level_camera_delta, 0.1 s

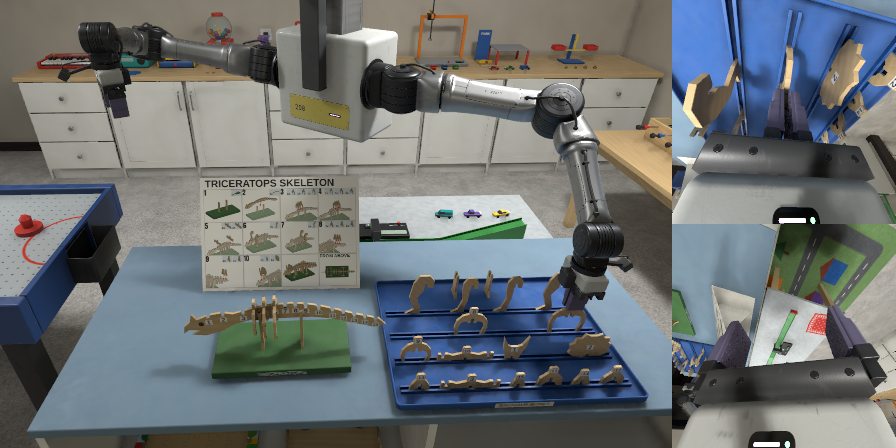R -580 394 1197, 0 100 0, -53 0 85, 94. L 546 712 791, 0 100 0, 4 0 -100, 5. Base. Camera 813, 0 53 84, 100 0 0

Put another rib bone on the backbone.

R500500500 L500491500500500500495 B500500500
